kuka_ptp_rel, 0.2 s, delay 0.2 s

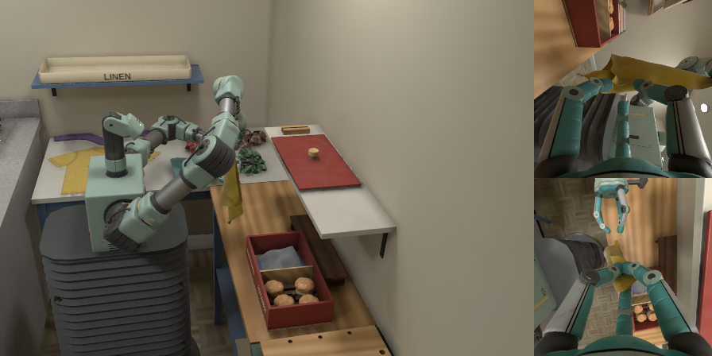R joints 135 13 -86 83 -85 106 -98, 414 51 386, 14 31 -94, 79 -61 -8, 0, tips 0 -6 147, 5 2 148, -4 8 149. L joints 88 66 -92 109 -26 60 -74, 424 141 195, -7 -99 -14, 49 -16 86, 34, tips 0 26 147, 22 -12 147, -22 -12 146. Torso joints 209. Base. Camera 127 -1540 1156, 22 85 -49, 97 -22 4

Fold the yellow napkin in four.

R: GRIP(34.1)
L: PTP_REL {A1 -0.09, A2 -1.19, A3 0.13, A4 0.88, A5 0.32, A6 -2.42, A7 1.31}
L: GRIP(34.5)
